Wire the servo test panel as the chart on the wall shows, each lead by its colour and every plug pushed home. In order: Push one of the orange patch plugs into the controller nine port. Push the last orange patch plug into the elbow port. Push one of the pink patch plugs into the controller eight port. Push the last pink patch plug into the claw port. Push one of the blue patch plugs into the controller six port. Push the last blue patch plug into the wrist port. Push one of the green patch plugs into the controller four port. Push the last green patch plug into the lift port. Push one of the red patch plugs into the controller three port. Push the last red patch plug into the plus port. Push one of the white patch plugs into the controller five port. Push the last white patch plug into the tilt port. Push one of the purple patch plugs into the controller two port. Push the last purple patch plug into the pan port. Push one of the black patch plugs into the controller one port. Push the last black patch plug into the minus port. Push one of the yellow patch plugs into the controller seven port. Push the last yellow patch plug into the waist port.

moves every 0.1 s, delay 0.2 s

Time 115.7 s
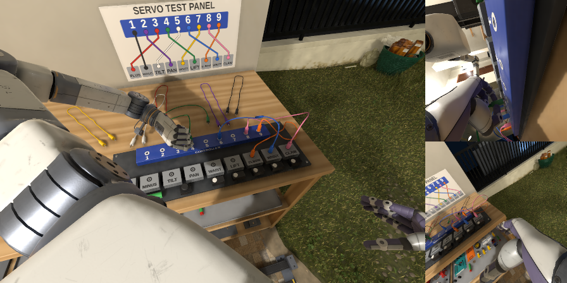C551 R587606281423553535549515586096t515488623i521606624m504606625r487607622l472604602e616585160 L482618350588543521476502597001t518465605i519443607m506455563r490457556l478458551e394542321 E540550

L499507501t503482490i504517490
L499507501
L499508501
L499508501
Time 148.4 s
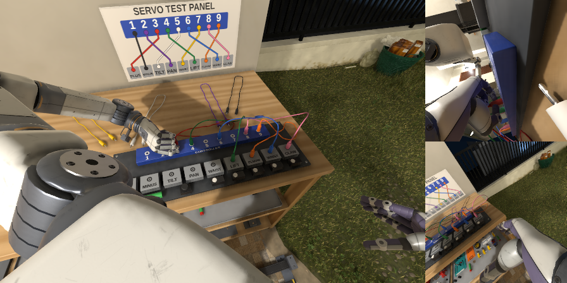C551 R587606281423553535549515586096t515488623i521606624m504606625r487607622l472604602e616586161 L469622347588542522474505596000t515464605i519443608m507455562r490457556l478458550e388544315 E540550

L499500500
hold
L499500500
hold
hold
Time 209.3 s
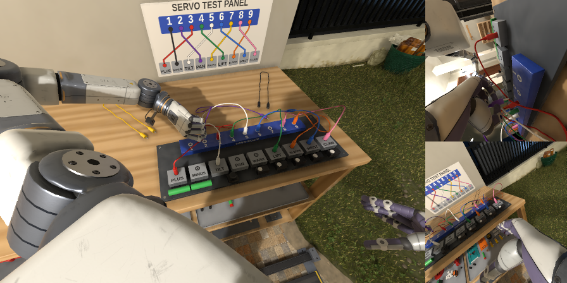C551 R587606281423553535549515586096t515488623i521606624m504606625r487607622l472604602e616586160 L493612353588542522477498597000t518465606i523443608m507455563r490457556l478458551e393549321 E540550

L500505500
L500502500
L500501500
hold
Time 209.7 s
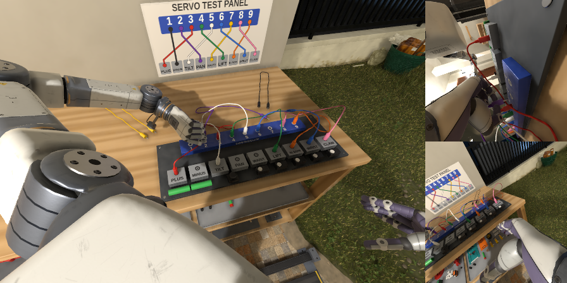C551 R587606281423553535549515586096t515488623i521606624m504606625r487607622l472604602e616586160 L493615353588543522477498597001t517465607i519443608m507455563r490457556l478458551e394551322 E540550

hold
L500502499498500499500
L500503499496500499500
L500502499496500499500
L500501500
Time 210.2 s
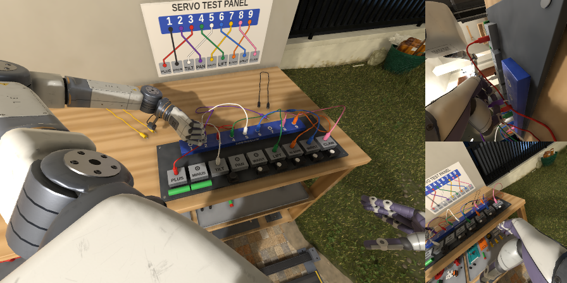C551 R587606281423553535549515586096t515488623i521606624m504606625r487607622l472604602e616586160 L493616353588542521477501597001t517465607i519443608m507455563r490457556l478458551e394551323 E540550

L501501500499500499500
hold
L500500500
hold
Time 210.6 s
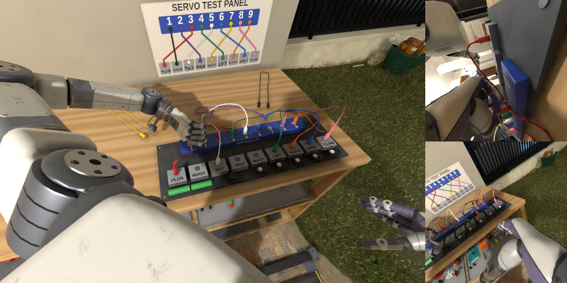C551 R587606281423553535549515586096t515488623i521606624m504606625r487607622l472604602e616586160 L494616353589542520477503597001t517465607i519443608m507455563r490457556l478458551e395552323 E540550

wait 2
L500502500499500500500
L499503500498500500500
L498505500
L498506500
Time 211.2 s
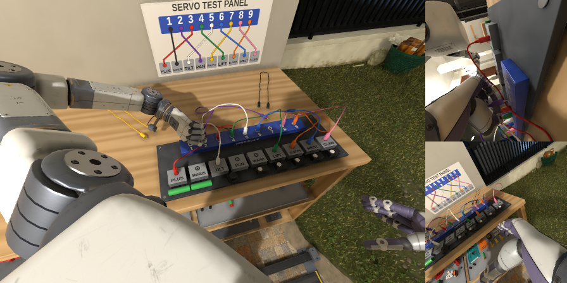C551 R587606281423553535549515586096t515488623i521606624m504606625r487607622l472604602e616586160 L494617353589542519477504597001t517465607i519443608m507455563r490457556l478458551e395552324 E540550

hold
L500502500
Lt502492496i502508496
Lt502490495i502510495
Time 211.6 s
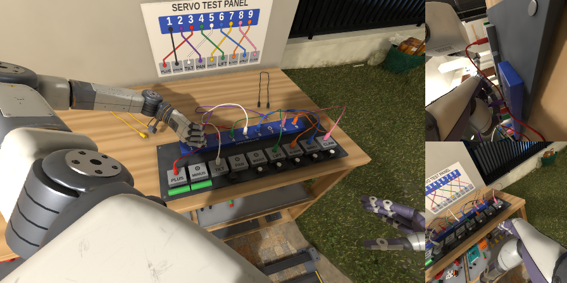C551 R587606281423553535549515586096t515488623i521606624m504606625r487607622l472604602e616586160 L493618353589542519477505597001t517465607i518443608m507455563r490457556l478458551e395553324 E540550

Lt502488493i502512493
L500503501t503484491i503516490
L500505502t503482489i503518488
L500507502
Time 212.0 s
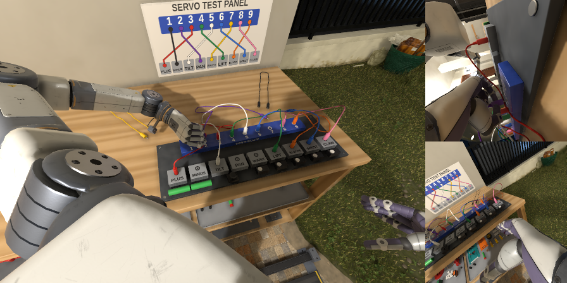C551 R587606281423553535549515586096t515488623i521606624m504606625r487607622l472604602e616586160 L493618353589542519477505597001t517465606i519443608m507455563r490457556l478458551e395553324 E540550

L500508502
L499508502
L499508502
L499510502
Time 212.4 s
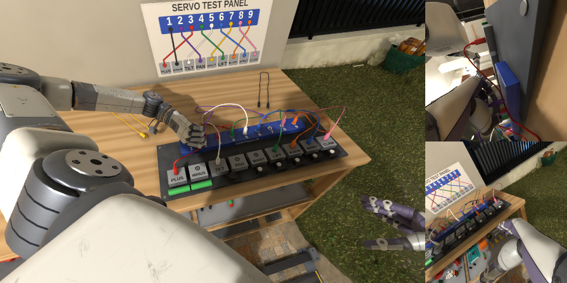C551 R587606281423553535549515586096t515488623i521606624m504606625r487607622l472604602e616586160 L493620353589542519477505597000t517464606i519443608m507455563r490457556l478458551e396554325 E540550

L499511502
hold
L499509502
hold
